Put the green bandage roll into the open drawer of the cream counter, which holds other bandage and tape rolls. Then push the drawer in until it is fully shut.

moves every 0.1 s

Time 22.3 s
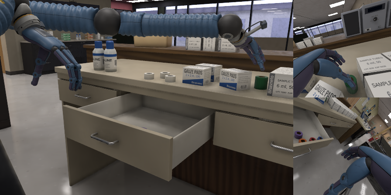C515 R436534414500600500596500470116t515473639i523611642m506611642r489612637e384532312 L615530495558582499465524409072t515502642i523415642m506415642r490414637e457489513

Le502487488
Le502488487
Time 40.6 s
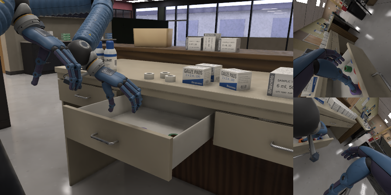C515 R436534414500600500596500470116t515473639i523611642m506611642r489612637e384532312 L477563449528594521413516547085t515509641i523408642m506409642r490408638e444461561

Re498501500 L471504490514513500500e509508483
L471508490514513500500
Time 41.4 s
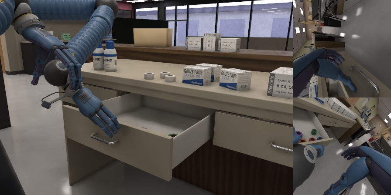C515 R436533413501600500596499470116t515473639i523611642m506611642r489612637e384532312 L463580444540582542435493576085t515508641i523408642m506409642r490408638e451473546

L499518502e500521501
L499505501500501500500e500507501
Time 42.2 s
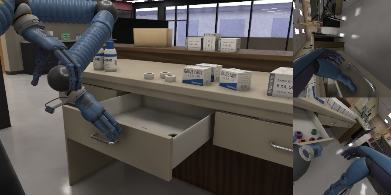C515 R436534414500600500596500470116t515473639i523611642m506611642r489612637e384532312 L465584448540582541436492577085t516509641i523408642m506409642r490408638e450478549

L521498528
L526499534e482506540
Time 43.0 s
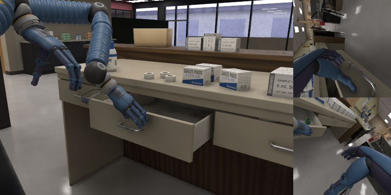C515 R436534414500600500596500470116t515473639i523611642m506611642r489612637e384532312 L487584477540582541436492576085t516509641i523408642m506409642r490408638e434477578

L528498537e478509529
L529498538
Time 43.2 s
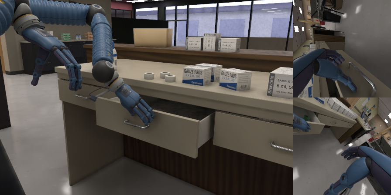C515 R436534414500600500596500470116t515473639i523611642m506611642r489612637e384532312 L493584485540582541436492576085t515509642i523408642m506409642r490408638e430479585

L529498538
L529498537t497500499
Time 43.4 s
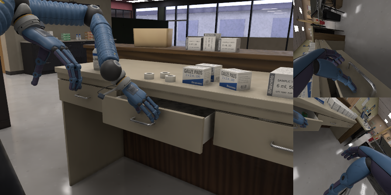C515 R436534414500600500596500470116t515473639i523611642m506611642r489612637e384532312 L500584493540582541436492576085t515509641i523408642m506409642r490408638e426479589

L528498536
L527498536e489495512
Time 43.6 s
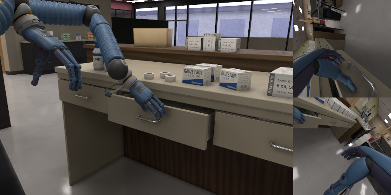C515 R436534414500600500596500470116t515473639i523611642m506611642r489612637e384532312 L505584501540582541436492576085t515508641i523408642m506409642r490408638e422479593

L525497532
L521497527
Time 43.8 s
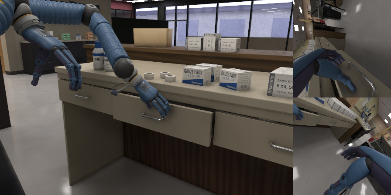C515 R436534414500600500596500470116t515473639i523611642m506611642r489612637e384532312 L511584507540582541436493576085t514508641i523408642m506409642r490408638e420477595

L516497520
L511498516
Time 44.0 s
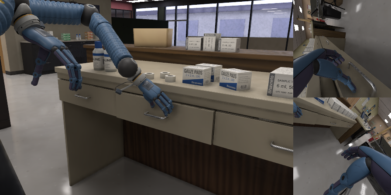C515 R436534414500600500596500470116t515473639i523611642m506611642r489612637e384532312 L514584511540582541436493577085t514508641i523408642m506409642r490408638e419477597

L509498512t499501500
L508498511
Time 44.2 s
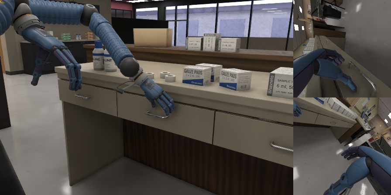C515 R436534414500600500596500470116t515473639i523611642m506611642r489612637e384532312 L515583513540582541436493576085t518508641i523408642m506409642r490408638e418477597

L506498509
hold
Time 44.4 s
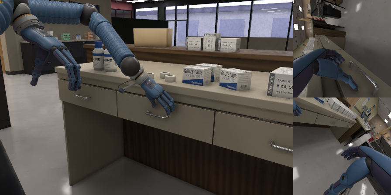C515 R436534413500600500595500470116t515473639i523611642m506611642r489612637e384532312 L516583513539582542436492576085t520508641i523408642m506409642r491408637e418477597

L503501506t491501500r498500500
Lt490501500
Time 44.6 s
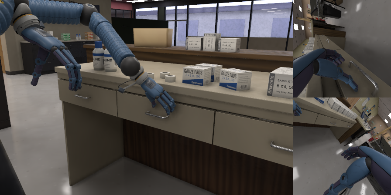C515 R436534414500600500596500470116t515473639i523611642m506611642r489612637e384532312 L516583513539582542435492576085t520508641i523408642m506409642r491408637e418477597

R499499500 L501500504t489502500i500499500m500499500r497499500
L495498496t487504501i500496500m500495500r497495500
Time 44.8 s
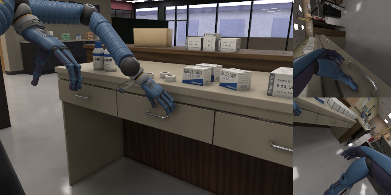C515 R436534414500600500596500470116t515473639i523611642m506611642r489612637e384532312 L515583513539582542435492576085t519509642i523408642m506408642r490407637e418477597

L488495486t487512495i500492500m500492500r497491500e505498495
L478490473t489515495i500490500m500490500r500489500e507497493
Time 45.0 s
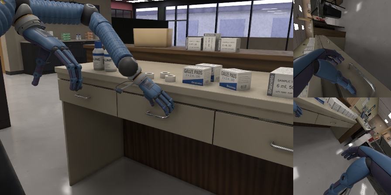C515 R437534414500600500596500471116t515473639i523611642m506611642r489612637e384533312 L513583510540582542435493576099t508516640i523402642m506402642r488400637e418477597

L471487463t500513497i500489500m500489500r501490500e510498490
R498498498 L474488467t506509500i500490500m500489500r501491500
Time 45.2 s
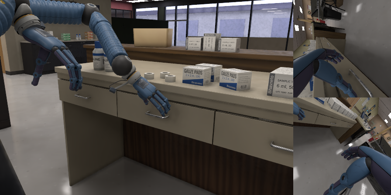C515 R436534414500600500596500470116t515473639i523611642m506611642r489612637e384533312 L506580502540582541436493577113t509523639i524395642m506395642r489394637e420476595

L481491475t507505500i499492500m500492500r501493500
L490495487
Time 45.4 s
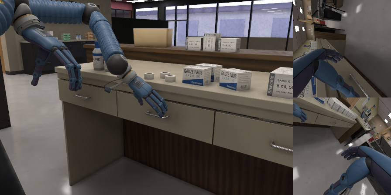C515 R436534413500600500596500470116t515473639i523611642m506611642r489612637e384533312 L503579498540582541436493577116t514527639i523390642m506390642r489389637e421476594

L496498496t502500500
Lt501500500
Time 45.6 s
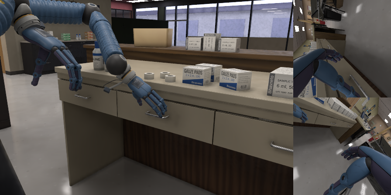C515 R436534414500600500596500470116t515473639i523611642m506611642r489612637e384533312 L503579497540582541436493577116t515527639i523389642m506389642r490388637e422476594

R498498500
R498498499
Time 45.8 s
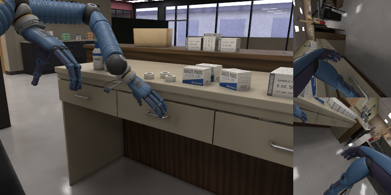C515 R436534414500600500596500470116t515473639i523611642m506611642r489612637e384533312 L503579498540582541436493577116t515527639i523389642m506389642r490388637e422476594

L499497499
hold
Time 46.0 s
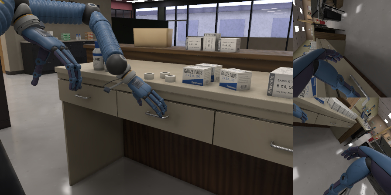C515 R436534414500600500596500470116t515473639i523611642m506611642r489612637e384533312 L503579497540582541436493577116t515527639i523389642m506389642r490388637e422476594

hold
hold
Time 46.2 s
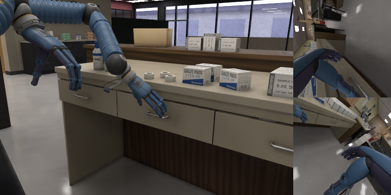C515 R436534414500600500596500470116t515473639i523611642m506611642r489612637e384533312 L503579497540582541436493577116t515527639i523389642m506389642r490388637e422476593

hold
hold
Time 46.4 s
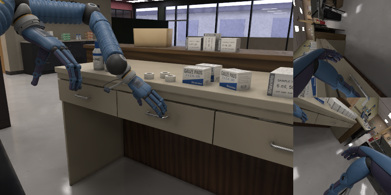C515 R436534414500600500596500470116t515473639i523611642m506611642r489612637e384533312 L503579497540582541436493577116t515527639i523389642m506389642r490388637e422476594

hold
hold
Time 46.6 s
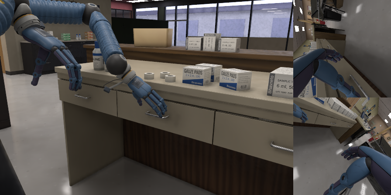C515 R436534414500600500596500470116t515473639i523611642m506611642r489612637e384533312 L503579497540582541436493577116t515527639i523389642m506389642r490388637e422476594

done
